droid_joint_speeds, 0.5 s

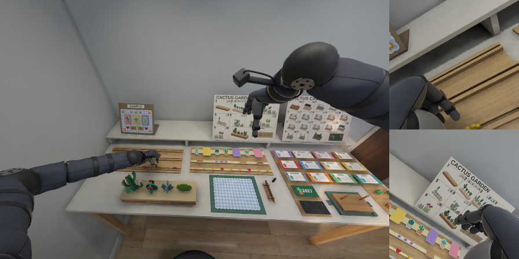R joints 100 46 -71 120 -107 98 -110, 487 -150 467, 0 0 -100, 100 0 0, 96, tips 15 -12 123, 21 106 124, 4 106 125, -13 107 122, -28 104 102. L joints 58 54 -92 92 34 -37 75, 565 269 62, 0 -17 -99, -100 -9 2, 6, tips 15 -32 125, 16 -61 126, 7 -43 74, -10 -40 66, -22 -39 60. Torso joints 809. Base. Head 5 41. Camera 135 6 728, 75 6 -66, 8 -100 0

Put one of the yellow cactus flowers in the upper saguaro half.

[0.00, 0.00, 0.00, 0.00, 0.00, 0.00, 0.00, 0.00, 0.000, 0.000, 0.000, 0.000, 0.000, 0.000, 0.000, 0.000, 0.000, 0.000, 0.000, 0.000, 0.000, 0.000, 0.000, -0.04, -0.03, 0.01, -0.05, -0.04, 0.03, 0.02, 0.94, 0.000, 0.000, 0.000, 0.000, 0.000, 0.000, 0.000, 0.000, 0.000, 0.000, 0.000, 0.000, 0.000, 0.000, 0.000, 0.000, 0.000, 0.000, 0.000, 0.00, 0.00]
